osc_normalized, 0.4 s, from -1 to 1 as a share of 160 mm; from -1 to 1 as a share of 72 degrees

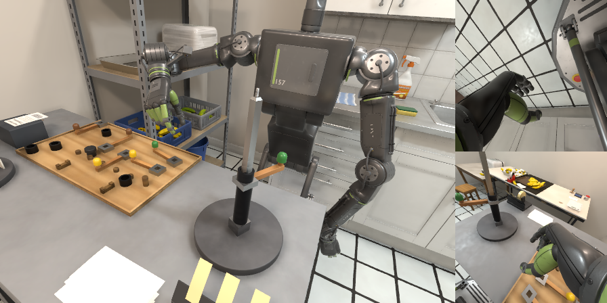R 426 -235 1041, -11 43 -90, 96 28 2, 35, tips 15 12 124, 15 81 125, 6 43 75, -10 40 66, -21 39 59. L 44 282 462, -87 5 -49, -47 -40 79, 50, tips 15 -14 125, 21 -79 126, 4 -80 125, -12 -80 122, -28 -82 109. Base. Camera 904 159 1327, -77 -37 -51, -47 88 7

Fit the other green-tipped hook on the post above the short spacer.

[-0.203, -0.372, -0.384, -0.004, -0.003, -0.104, 0.26, 0.000, 0.000, 0.000, 0.000, 0.000, 0.000, 0.000, 0.000, 0.000, 0.000, 0.000, 0.000, 0.000, 0.000, 0.000, -0.002, -0.002, 0.001, 0.000, 0.000, 0.000, -0.03, 0.000, 0.000, 0.000, 0.000, 0.000, 0.000, 0.000, 0.000, 0.000, 0.000, 0.000, 0.000, 0.000, 0.000, 0.000, 0.000, 0.000, 0.000]
